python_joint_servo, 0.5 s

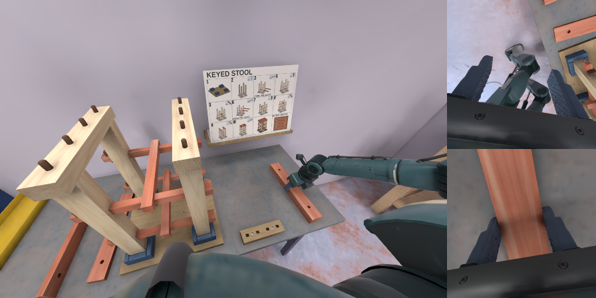R joints 60 71 -97 87 75 -41 20, 438 -452 34, 25 2 -97, 4 -100 -1, 52. L joints 92 117 -71 136 -75 106 75, 201 429 354, 0 0 -100, 81 -59 0, 71. Torso joints 400. Base. Head -15 41. Camera 111 -22 637, 73 -20 -65, -26 -97 0
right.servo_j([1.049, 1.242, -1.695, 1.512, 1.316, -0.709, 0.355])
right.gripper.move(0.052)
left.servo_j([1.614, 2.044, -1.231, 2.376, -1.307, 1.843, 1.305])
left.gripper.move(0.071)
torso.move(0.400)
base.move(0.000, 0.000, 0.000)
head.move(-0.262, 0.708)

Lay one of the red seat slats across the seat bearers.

right.servo_j([1.175, 1.357, -1.595, 1.701, 1.415, -0.927, 0.172])
right.gripper.move(0.042)
left.servo_j([1.614, 2.045, -1.232, 2.375, -1.308, 1.842, 1.303])
